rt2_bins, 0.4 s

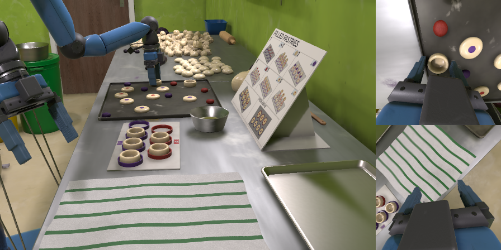R 395 -478 171, 50 -27 -82, -48 -88 0, 94. L 453 488 28, 7 -1 -100, -13 -99 0, 62. Base. Camera 681 -1099 456, -5 93 -37, 100 5 -1

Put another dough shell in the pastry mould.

0 128 128 128 128 128 128 0 128 128 131 128 128 128 120 128 128 128
